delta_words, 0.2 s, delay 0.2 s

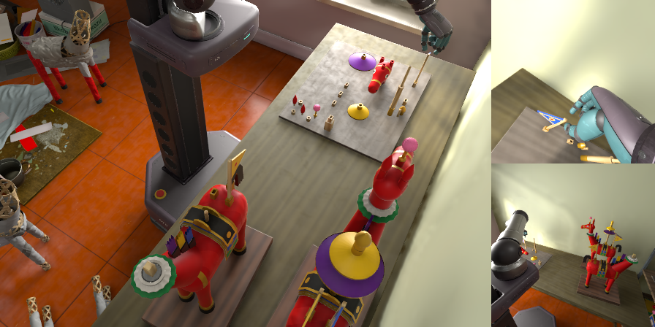R 592 824 1037, 3 100 -6, 82 -6 -56, 10, tips 15 29 125, 15 65 126, 7 43 74, -10 40 66, -22 39 59. Base. Camera 1672, 0 81 58, 100 0 0

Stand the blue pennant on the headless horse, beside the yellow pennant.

R left 1 down 27 tipnear 1 cw 1t500500500i500500500m500500500r500500499l500500500 B500500500
